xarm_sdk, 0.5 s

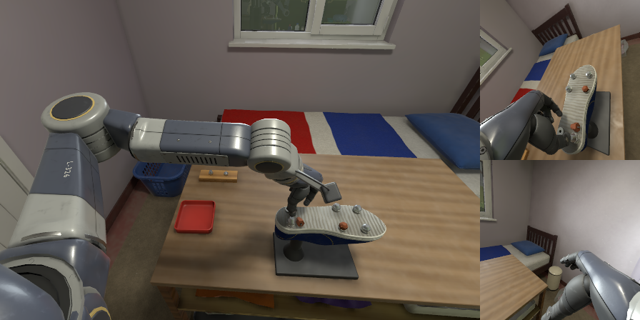R 302 -502 374, 61 8 -79, 60 -70 39, 96, tips 15 -12 123, 21 106 124, 4 106 125, -13 107 122, -28 104 102. L 478 26 221, -3 0 -100, -88 48 2, 21, tips 15 -22 124, 15 -71 125, 6 -44 75, -10 -40 66, -21 -39 60. Base. Head 22 39. Camera 112 30 635, 72 29 -63, 37 -93 0
right.set_servo_cartesian([301.9, -502.0, 373.5, 153.6, -28.3, 53.8])
right.set_gripper_position(850)
right.move_thumb(14.9, -12.0, 123.1)
right.move_index(21.1, 105.6, 124.2)
right.move_middle(3.9, 106.3, 125.3)
right.move_ring(-12.5, 106.7, 121.6)
right.move_little(-28.1, 104.4, 102.2)
left.set_servo_cartesian([478.1, 26.0, 220.8, 178.6, -0.6, -118.6])
left.set_gripper_position(182)
left.move_thumb(14.7, -21.8, 124.1)
left.move_index(15.2, -71.3, 125.3)
left.move_middle(5.8, -43.5, 74.6)
left.move_ring(-9.7, -40.1, 65.9)
left.move_little(-21.3, -39.3, 59.6)
base.move(0.0, 0.0, 0.0)
head.move(21.7, 39.1)

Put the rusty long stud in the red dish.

right.set_servo_cartesian([301.7, -501.9, 373.5, 153.5, -28.3, 53.8])
left.set_servo_cartesian([474.7, 24.3, 221.6, 177.1, -0.8, -97.0])
left.move_thumb(14.8, -21.8, 124.2)
left.move_index(14.4, -71.5, 125.0)
left.move_middle(5.7, -43.4, 74.6)
left.move_ring(-9.9, -40.2, 66.4)
left.move_little(-20.9, -39.4, 59.2)
